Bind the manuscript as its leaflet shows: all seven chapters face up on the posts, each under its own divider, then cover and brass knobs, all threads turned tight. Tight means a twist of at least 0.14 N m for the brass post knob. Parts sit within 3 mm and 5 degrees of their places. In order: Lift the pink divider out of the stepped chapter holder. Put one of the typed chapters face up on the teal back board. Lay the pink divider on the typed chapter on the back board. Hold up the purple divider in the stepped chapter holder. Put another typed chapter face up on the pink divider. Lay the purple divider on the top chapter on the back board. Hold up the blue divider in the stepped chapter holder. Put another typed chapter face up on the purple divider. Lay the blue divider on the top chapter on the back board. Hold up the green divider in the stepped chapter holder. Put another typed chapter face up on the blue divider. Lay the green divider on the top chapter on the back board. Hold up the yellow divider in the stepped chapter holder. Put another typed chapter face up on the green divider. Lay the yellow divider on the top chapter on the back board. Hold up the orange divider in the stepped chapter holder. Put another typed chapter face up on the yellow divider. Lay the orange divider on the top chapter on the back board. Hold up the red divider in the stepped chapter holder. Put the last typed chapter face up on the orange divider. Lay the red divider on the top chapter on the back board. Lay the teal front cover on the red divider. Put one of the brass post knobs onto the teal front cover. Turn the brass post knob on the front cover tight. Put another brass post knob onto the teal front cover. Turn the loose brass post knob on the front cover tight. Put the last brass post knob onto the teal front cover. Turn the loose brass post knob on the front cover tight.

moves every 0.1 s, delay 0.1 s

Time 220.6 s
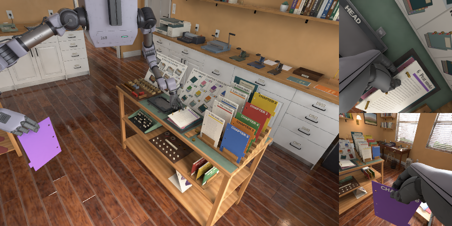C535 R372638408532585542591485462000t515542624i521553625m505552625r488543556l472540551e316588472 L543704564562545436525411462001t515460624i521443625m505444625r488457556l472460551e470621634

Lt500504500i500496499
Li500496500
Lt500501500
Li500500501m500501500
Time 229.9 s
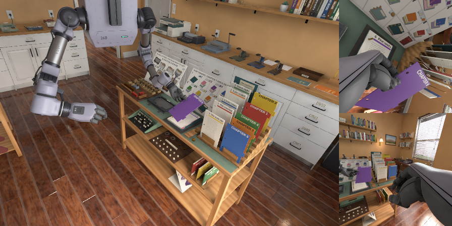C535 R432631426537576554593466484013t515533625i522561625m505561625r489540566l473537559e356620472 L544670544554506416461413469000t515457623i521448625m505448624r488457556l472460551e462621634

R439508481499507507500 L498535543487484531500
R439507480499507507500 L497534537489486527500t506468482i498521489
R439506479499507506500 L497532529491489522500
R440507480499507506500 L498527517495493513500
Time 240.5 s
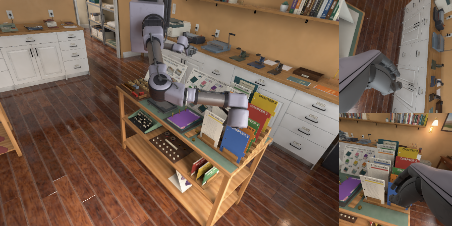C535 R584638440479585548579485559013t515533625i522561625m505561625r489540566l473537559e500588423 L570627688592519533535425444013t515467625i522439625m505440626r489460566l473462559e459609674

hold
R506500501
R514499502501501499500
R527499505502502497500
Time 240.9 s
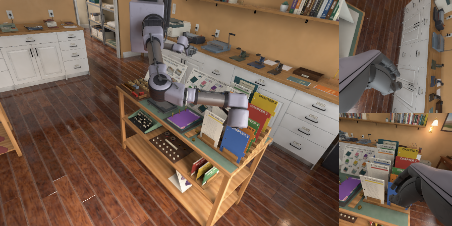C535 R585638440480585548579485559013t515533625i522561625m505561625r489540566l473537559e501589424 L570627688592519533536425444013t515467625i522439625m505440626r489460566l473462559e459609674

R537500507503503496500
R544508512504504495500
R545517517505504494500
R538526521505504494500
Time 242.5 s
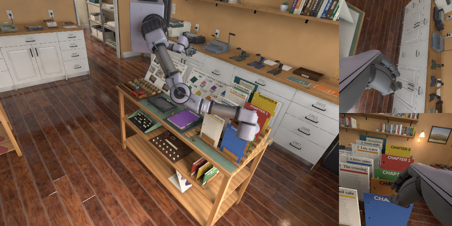C535 R611655453497581559581468548013t515533625i522561625m505561625r489540566l473537559e524607445 L570627688592519533535425444013t515467625i522439625m505440626r489460566l473462559e459609674

R491517505
R495509503
Rt500503500i500498500m500499500
Rt500506500i500495500m500495500
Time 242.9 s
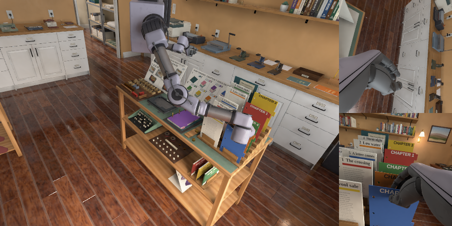C535 R609661455498580559582467548013t515533625i522561625m505561625r489540566l473538560e521610446 L571627688592519533535425444013t515467625i522439625m505440626r489460566l473462559e459609674

Ri499495500
Rt500506500i499494500m500495500
Rt500501500i499494500m500495500
Rm500495500
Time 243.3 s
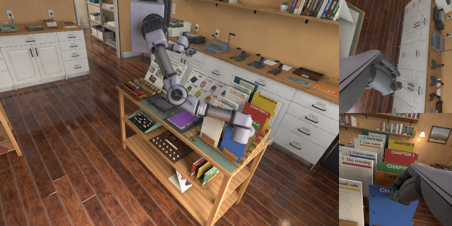C535 R608661455498581559581467548003t515538625i521556626m505556625r489540566l473538560e521610446 L571627688592519533535425444013t515467625i522439625m505440626r489460566l473462559e459609674

Rt501510497i500496498m500498498
Rt503524490i499490495m500492495r500501498l500500497
Rt505536482i499484492m500487491r500500497
Rt506538479i499482491m500484490r500500497
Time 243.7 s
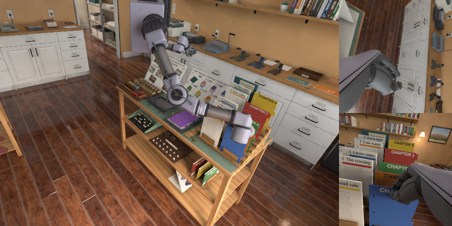C535 R608661455498581559581467548000t515540625i521553625m505553625r489540565l473538560e521610446 L571627688592519533535425444013t515467625i522439625m505440626r489460566l473462559e459609674

R497504502t506536481r500500497l500500497
R498497501501499503500t506534481i498481490r500500497
R498488501500498504500i498480490m500483490r500500497l500500498
R501474502497496506500t506531484i499482492m500484491r500500497l500500498
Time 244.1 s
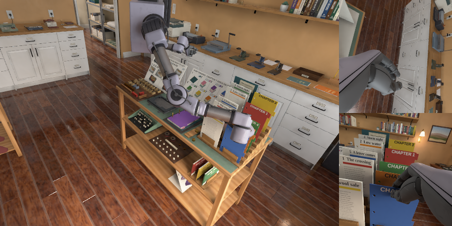C535 R608661455497581559582468548000t514543624i521553625m505554625r489540561l473538556e520610446 L570627688592519533535425444013t515467625i522439625m505440626r489460566l473462559e459609674

R502464500493494508500t505525488i499485493m500487493r500501497l500501498
R499462495492493509500t505529485i499483492m500486491r500501497l500501498
R491467488493494508500t506532483i498481491m500484491l500501498
R479476476496496505500t506534481m500484490r500501499l500501498
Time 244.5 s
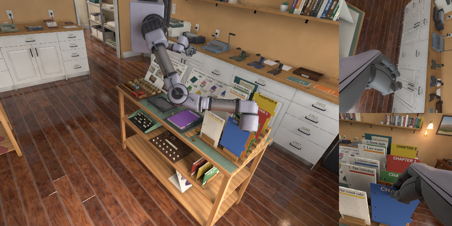C535 R607649455484584551580481556000t515542624i521553625m505553625r488541557l473539553e522607444 L570626688592519533535425444013t515467625i522439625m505440626r489460566l473462559e459609674

R467483467
R458487468i498481490r500502499l500501499
R456490477501500499500
R465493488
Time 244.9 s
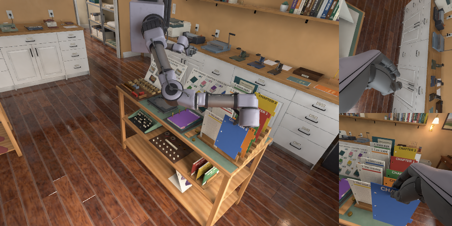C535 R595640443479586547579486560000t515542624i521553625m505553624r488542556l472540551e512598432 L570627688592519533535425444013t515467625i522439625m505440626r489460566l473462559e459608674

R478495494
R490498498t505531484i499482492m500485492
Rt504524489i499486494m500489494
hold
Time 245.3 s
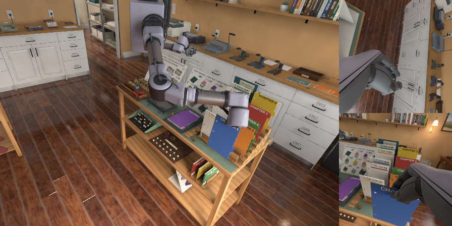C535 R584638440480585548579485560000t514542624i521553625m505553624r488543556l472540551e500588423 L570627688592519533535425444013t515467625i522439625m505440626r489460566l473462559e459609674

hold
B500500499
B498499495
B495498487
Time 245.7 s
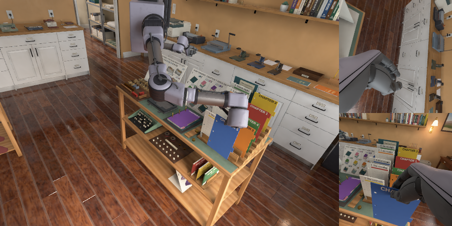C535 R584638440480585548579485560000t515542624i521553625m505553624r488543556l472540551e500588423 L570627688592519533535425444013t515467625i522439625m505440626r489460566l473462559e459609674

B490496476
B486495466
B483494457
B480493449
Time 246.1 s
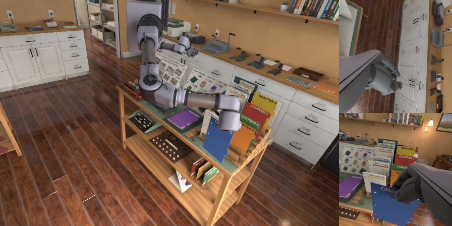C535 R576638434482585549582485556000t515542624i521553625m505553624r488543556l472540551e488588420 L574626682594519529533425442013t515467625i522439625m505440626r489460566l473462559e463609673

B477491441
B474490434
B472490429
B469490422
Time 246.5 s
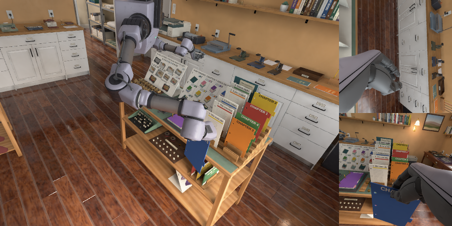C535 R542638414491585551590485540000t515542624i521553625m505553624r488543556l472540551e456588416 L585627658598519512522425437013t515467625i522439625m505440626r489460566l473462559e473609669

B468490420
B467489417
B466489415
B466489416
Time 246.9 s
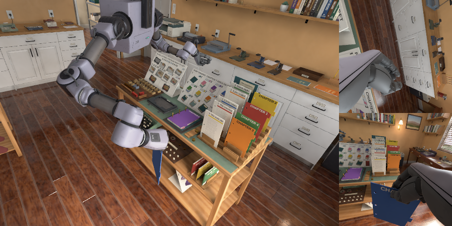C535 R494638398504585552597485518000t515542624i521553625m505553624r488543556l472540551e411588420 L592626626598519489507425434013t515467625i522439625m505440626r489460566l473462559e486609662

B466489416
B469489421
B470490425
B472490428
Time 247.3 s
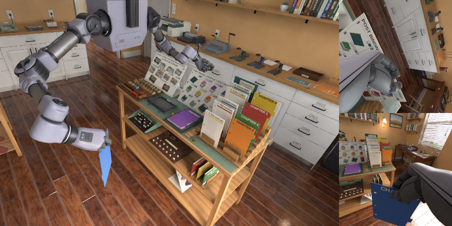C535 R441638393516585550599485494000t515542624i521553625m505553624r488543556l472540551e366588435 L591627591592519466491425434013t515467625i522439625m505440626r489460566l473462559e497609652

B474491435
Rt505524489 B477492440
Rt505526488i499485493m500488494 B480493450
Rt504524489m500489494 B484494458
